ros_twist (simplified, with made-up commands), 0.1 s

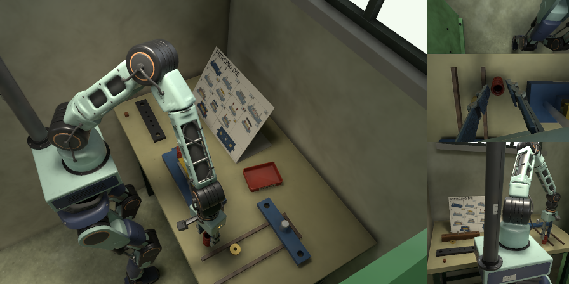R 277 -365 67, 0 0 -100, -26 97 0, 46. Base. Camera 88 -711 1099, 30 52 -80, 88 -48 2

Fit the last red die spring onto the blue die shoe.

twist: {linear: {x: -0.001, y: 0.001, z: -0.006}, angular: {x: 0.00, y: 0.00, z: 0.00}}
gripper: {position: 0.006}
cmd_vel: {linear: {x: 0.000, y: 0.000}, angular: {z: 0.00}}
